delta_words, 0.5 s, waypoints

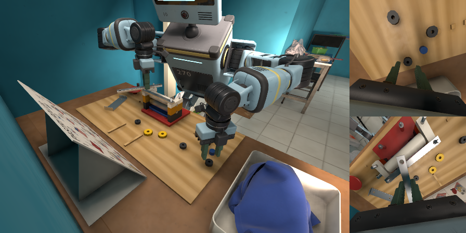R -118 290 678, -1 100 1, 39 1 -92, 17. L 128 406 389, 0 100 0, 96 0 29, 39. Base. Camera 470, 1 55 83, 100 -2 0

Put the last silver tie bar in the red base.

R right 24 up 13 away 25 ccw 36 close 17 L right 0 B500500500
